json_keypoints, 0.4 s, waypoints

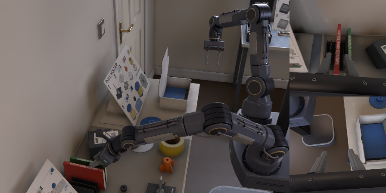R 290 -443 218, 1 53 -85, 100 -3 0, 50. L 734 339 164, 68 -8 -73, -11 -99 0, 30. Base. Camera 374 1238 1141, 14 -81 -57, -98 -17 0
{"right": {"points": [287.8, -506.6, 320.0, 254.8, -441.7, 218.4, 324.4, -444.2, 218.1]}, "left": {"points": [652.7, 348.7, 251.5, 731.2, 314.3, 163.8, 736.9, 364.3, 163.7]}, "base": [0.0, 0.0, 0.000]}

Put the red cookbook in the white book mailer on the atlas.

{"right": {"points": [288.1, -506.7, 319.8, 255.0, -441.8, 218.3, 324.7, -444.2, 218.0]}, "left": {"points": [709.6, 341.3, 189.6, 788.1, 307.0, 101.9, 793.8, 357.0, 101.8]}}
